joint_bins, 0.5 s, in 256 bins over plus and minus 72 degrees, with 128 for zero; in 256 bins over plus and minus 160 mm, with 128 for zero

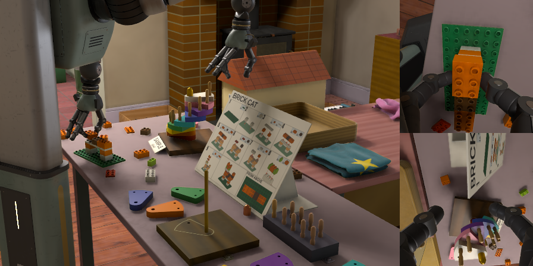R joints 120 55 -125 103 -77 18 -16, 501 -354 323, -6 4 -100, -86 50 7, 53, tips 0 -36 145, 23 102 129, 0 35 146, -23 102 129. L joints 75 34 -114 117 -67 -22 -27, 331 150 83, -8 2 -100, 95 -31 -8, 25, tips 0 22 144, 23 -79 145, 0 -20 145, -23 -87 141. Torso joints 862. Base. Camera -1201 -1186 757, 82 47 -32, 50 -87 -1

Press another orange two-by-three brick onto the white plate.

133 135 117 99 122 133 93 109 128 128 128 128 128 128 128 128 128 128 128 128 128 128 128 128 128 128 128 21 128 128 128 128 128 128 128 128 128 128 128 128 127 128 128 128
